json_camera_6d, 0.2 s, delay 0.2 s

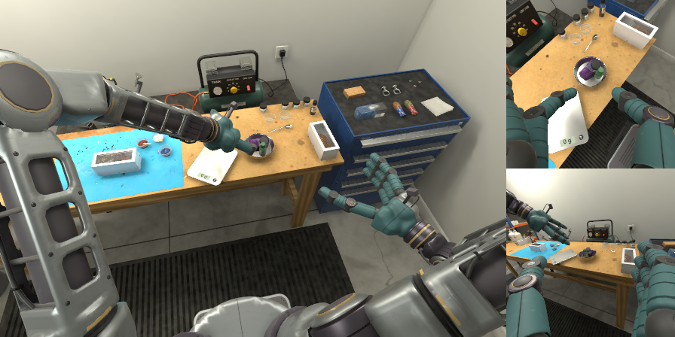R 333 36 914, -57 -61 55, 82 -38 43, 202, tips 0 -119 232, 37 116 235, 0 116 235, -37 116 235. L -53 -119 1106, 39 2 92, 77 53 -34, 80, tips 0 64 232, 37 -164 206, 0 -44 235, -37 -164 206. Camera 1937, 0 -58 -82
{"right": {"position": [0.333, 0.036, 0.914], "rotation": [0.055, -0.694, -0.718, 0.821, -0.378, 0.428], "gripper": 0.202, "thumb": [0.000, -0.119, 0.232], "index": [0.037, 0.116, 0.235], "middle": [0.000, 0.116, 0.235], "ring": [-0.037, 0.116, 0.235]}, "left": {"position": [-0.053, -0.119, 1.106], "rotation": [0.500, -0.845, -0.190, 0.774, 0.535, -0.339], "gripper": 0.080, "thumb": [0.000, 0.064, 0.232], "index": [0.037, -0.164, 0.206], "middle": [0.000, -0.044, 0.235], "ring": [-0.037, -0.164, 0.206]}}

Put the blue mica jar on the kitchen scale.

{"right": {"position": [0.332, 0.035, 0.914], "rotation": [0.054, -0.693, -0.719, 0.819, -0.381, 0.429], "gripper": 0.202, "thumb": [0.000, -0.119, 0.232], "index": [0.037, 0.116, 0.235], "middle": [0.000, 0.116, 0.235], "ring": [-0.037, 0.116, 0.235]}, "left": {"position": [0.014, -0.142, 1.160], "rotation": [0.410, -0.868, -0.281, 0.884, 0.453, -0.110], "gripper": 0.060, "thumb": [0.000, 0.045, 0.232], "index": [0.037, -0.164, 0.206], "middle": [0.000, -0.042, 0.235], "ring": [-0.037, -0.164, 0.206]}}
